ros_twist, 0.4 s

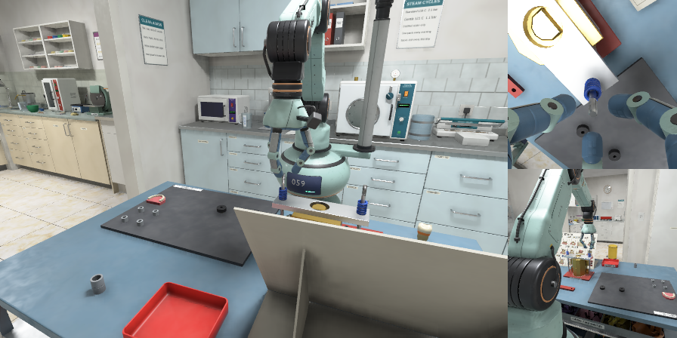R 555 61 1080, 0 0 -100, 37 -93 0, 31, tips 0 -24 146, 20 12 147, -20 12 147. Base. Camera 1072 222 1262, -86 -39 -32, -41 91 0

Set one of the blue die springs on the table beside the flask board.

twist: {linear: {x: 0.000, y: 0.000, z: -0.116}, angular: {x: -0.01, y: 0.00, z: 0.00}}
gripper: {position: 0.030}
thumb: {thumb_x: 0.000, thumb_y: 0.000, thumb_z: 0.000}
index: {index_x: 0.000, index_y: 0.000, index_z: 0.000}
middle: {middle_x: 0.000, middle_y: 0.000, middle_z: 0.000}
cmd_vel: {linear: {x: 0.000, y: 0.000}, angular: {z: 0.000}}
